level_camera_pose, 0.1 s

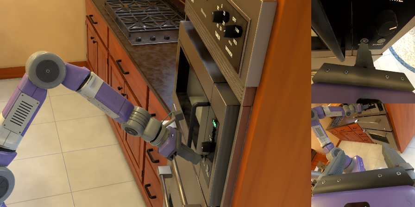R -209 585 376, 36 38 85, 74 44 -50, 94. L 170 755 946, 85 53 -7, -8 0 -100, 0. Camera 1964, 3 51 86, 100 -6 0
R448646344536538585574544450094 L543689486585553493492500400000

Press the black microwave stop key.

L544689487585553493492500400000
